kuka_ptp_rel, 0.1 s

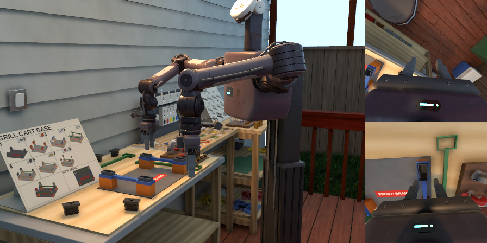R joints 109 70 -127 112 -70 -1 -8, 406 -345 123, 0 0 -100, -68 -73 0, 40. L joints 117 62 -123 112 -77 8 123, 438 303 196, 0 0 -100, 25 97 0, 52. Torso joints 798. Base. Camera 847 1399 564, -32 -93 -18, -94 33 0

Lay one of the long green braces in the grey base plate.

R: PTP_REL {A1 -0.21, A2 4.37, A3 -0.64, A4 0.31, A5 0.24, A6 -1.54, A7 -4.28}
L: PTP_REL {A1 -0.02, A2 -0.04, A3 0.00, A4 -0.05, A5 0.01, A6 0.01, A7 -0.01}
